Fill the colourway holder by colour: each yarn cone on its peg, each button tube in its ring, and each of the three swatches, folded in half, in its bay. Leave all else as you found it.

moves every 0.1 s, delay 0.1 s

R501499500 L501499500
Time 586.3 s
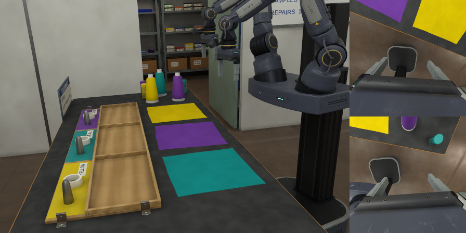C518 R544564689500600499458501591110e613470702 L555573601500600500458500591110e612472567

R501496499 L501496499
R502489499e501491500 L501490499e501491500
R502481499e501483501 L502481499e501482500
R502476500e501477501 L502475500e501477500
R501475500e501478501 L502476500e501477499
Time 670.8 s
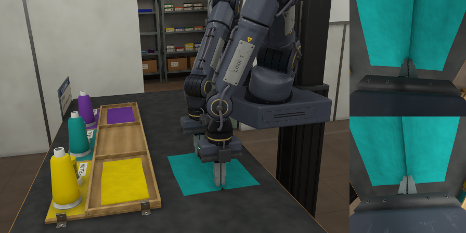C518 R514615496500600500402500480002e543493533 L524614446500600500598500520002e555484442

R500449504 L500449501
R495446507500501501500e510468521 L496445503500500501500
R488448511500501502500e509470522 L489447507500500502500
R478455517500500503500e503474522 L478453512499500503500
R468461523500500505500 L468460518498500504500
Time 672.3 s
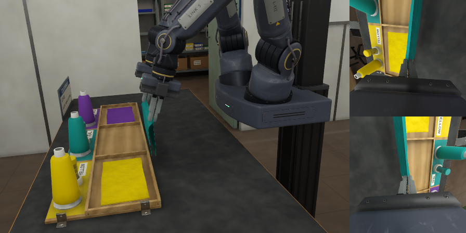C518 R466576529469595494407469483002e536466560 L475576478469595495594531517002e551468460

R453501535499501510500 L453500530497500511500e464510514
R452501535499501510500 L452500530497500511500
R450502533499500510500 L451502528497500510500
R449504531499500510500 L450503527498500509500
R448506529499500509500 L449505525498499509500
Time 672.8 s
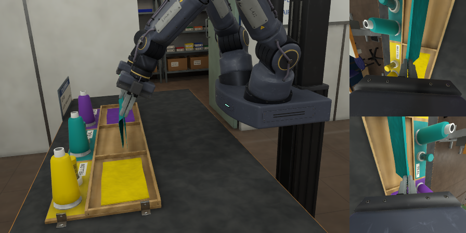C518 R442576545455589491413454484002e524468567 L451577494454588493587547515002e533473469

R450509527499501509500 L451507522498499508500
R458517524499501507500 L460515519498500507500
R472525520499500506500 L473524515498500506500
R493532514 L494532510e479519514
R513535510 L513534505e486514508
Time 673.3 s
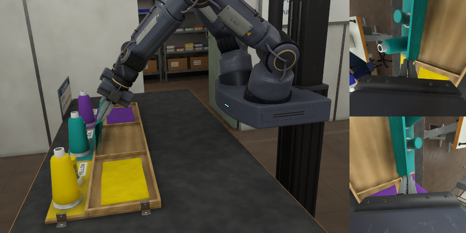C518 R423585556444583490419444486002e508476574 L431585505444582491581557514002e516483479

R526535507 L527534502e491511503
R531532507 L532532503e492512499
R533532509 L535532504
R533529509 L534529504
R532527508 L532526504
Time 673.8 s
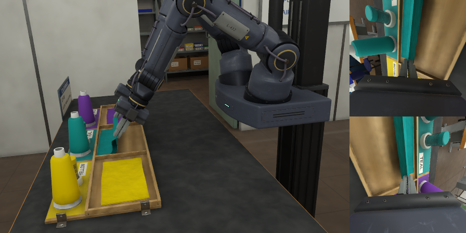C518 R436601559444582490419443485002e505482569 L445601508444582491581557514002e512489480

R529522507e497511491 L529521503
R525517507e497510493 L526517503
R519512506 L520511502
R512507504 L513507500
R505503503
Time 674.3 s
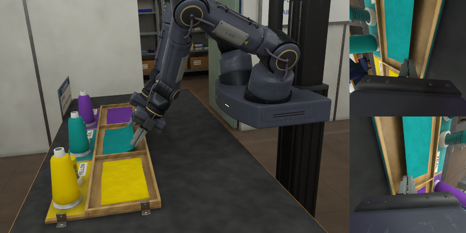C518 R449610561444582490419443485002e504487564 L457610510444582491581557514002e509496477

hold
hold
R501501502500501500514 L501500498499499501514
hold
hold
hold
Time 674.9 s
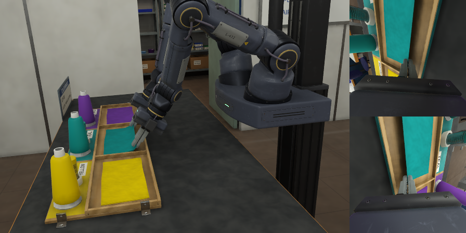C518 R449611562444582490419443486002e504487564 L458611510443582490580558514008e509497476

R500500501 L501499500500500500500
hold
R503496501 L504495501
R509488501 L509487502
R513477502 L513477503
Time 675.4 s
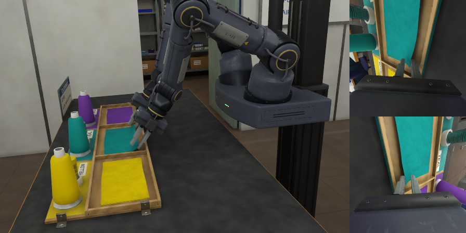C518 R449610562444582490419443486016e504487564 L458610509443582490581558514016e509497476

R515468503 L515469503
R516461504500500499540 L516461503500500499540
R516455504501500497540 L516455503500500496540
R517455504502500493540 L517455503501500492540
R520462504502500489540 L520462504502500488540
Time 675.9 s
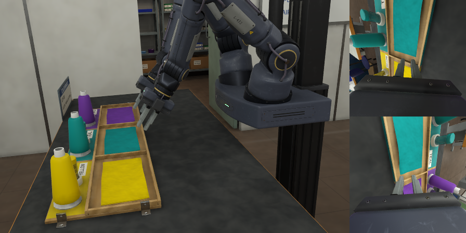C518 R457591563446584491417445486029e516472569 L466591510446584490582555514016e520481477

R520472504502500487534 L520471505503500487540
R516481504502500489500 L516480505503500489540
R509488502502500493500 L511488503502500493530
R504495501
L502499501500500499500
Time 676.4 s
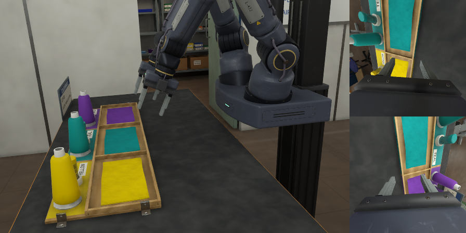C518 R465580565461592493409461484070e528460579 L474580512461592494590540516070e533468478

hold
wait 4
R501499500 L501499500
L501499499
R502499500
L501500499
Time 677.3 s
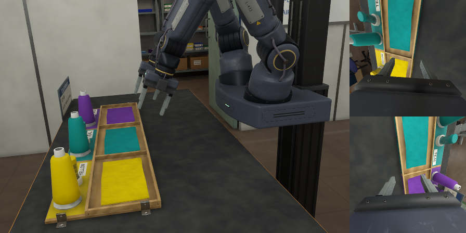C518 R465580565462592493409461484070e529460578 L474580512461592494591539516070e533468478

hold
hold
hold
hold
hold
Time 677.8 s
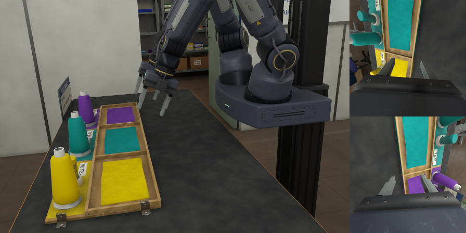C518 R465580564462592493409461484070e529460578 L474580511461592494591539516070e534468478

hold
hold
hold
hold
hold
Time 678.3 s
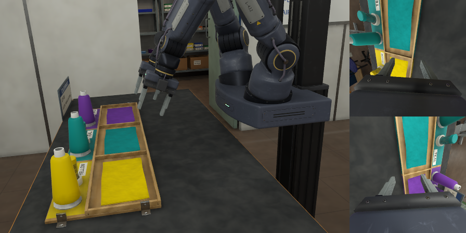C518 R465580564462592493409461484070e529460578 L474580512461592494591539516070e534468478

done
